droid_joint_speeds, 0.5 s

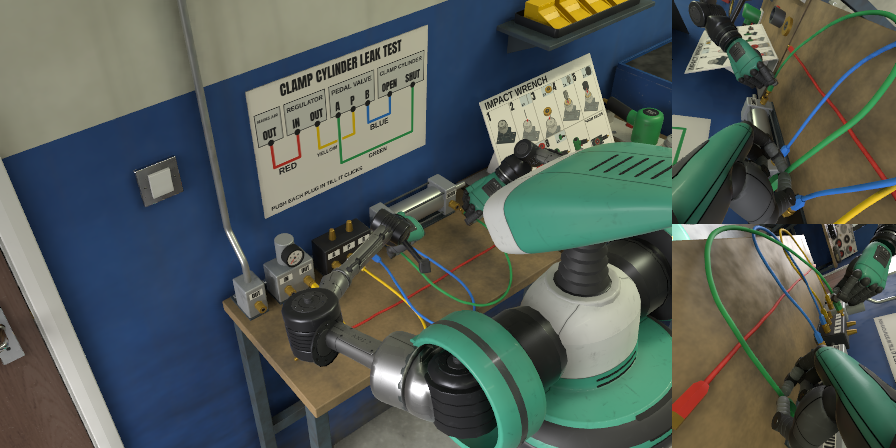R joints 62 56 -62 61 117 -65 -114, 585 -361 34, 42 2 -91, -7 100 -1, 0, tips 18 38 107, 19 54 109, 6 45 63, -10 44 56, -22 42 51. L joints 83 17 -91 83 61 -41 -18, 569 -102 85, 47 6 -88, -12 99 0, 0, tips 17 -38 108, 19 -53 109, 7 -46 62, -10 -44 56, -22 -42 51. Torso joints 268. Base. Camera -374 671 1139, 66 -43 -62, -58 -81 -6

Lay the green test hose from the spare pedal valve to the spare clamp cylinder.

[0.04, -0.08, 0.00, -0.13, -0.02, -0.04, -0.03, 0.99, 0.000, 0.000, 0.000, 0.000, 0.000, 0.000, 0.000, 0.000, 0.000, 0.000, 0.000, 0.000, 0.000, 0.000, 0.000, 0.00, 0.00, 0.00, 0.00, 0.00, 0.00, 0.00, 1.00, 0.000, 0.000, 0.000, 0.000, 0.000, 0.000, 0.000, 0.000, 0.000, 0.000, 0.000, 0.000, 0.000, 0.000, 0.000, 0.000, 0.000, 0.000, 0.000]
